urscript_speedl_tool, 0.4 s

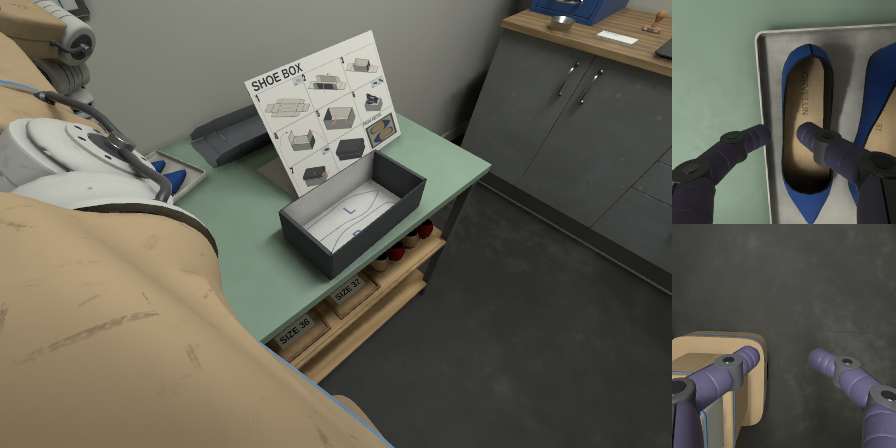R 512 408 -89, 15 98 13, 65 0 -76, 36, tips 0 -26 146, 0 26 146. L -475 459 488, -7 99 -12, -87 0 49, 18, tips 0 18 146, 0 -17 146. Base. Head 49 50. Camera 1371, 0 77 64, 100 0 0

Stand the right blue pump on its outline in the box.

speedl(in_tool([0.000, -0.001, 0.000, 0.00, 0.00, 0.00]), a=5) # right
rq_move(184) # right
set_thumb([0.000, 0.000, 0.000]) # right
set_index([0.000, 0.000, 0.000]) # right
speedl(in_tool([-0.019, 0.002, 0.124, -0.01, 0.00, -0.03]), a=5) # left
rq_move(217) # left
set_thumb([0.000, 0.000, 0.000]) # left
set_index([0.000, 0.000, 0.000]) # left
set_base([0.000, 0.000, 0.000])
set_head([0.00, 0.00])
